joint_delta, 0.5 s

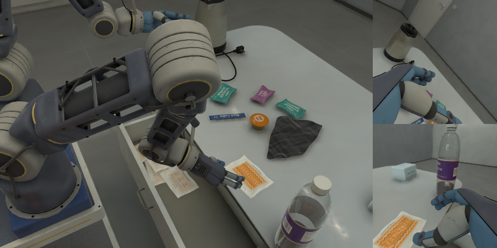R joints 34 55 28 142 32 -84 44, 627 -265 537, 74 2 -67, 10 -99 9, 58, tips 13 4 105, 20 74 105, 5 75 105, -9 34 55. L joints -24 10 -22 146 -8 -53 107, 668 70 799, 72 -69 -9, -65 -71 27, 81, tips 13 10 103, 18 -89 104, 3 -89 105, -11 -90 102. Torso joints 219. Camera 289 -636 1196, 34 62 -70, 88 -48 0

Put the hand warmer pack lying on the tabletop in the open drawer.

R491518491498488473508501t500500500i500500500m500500500r500500500
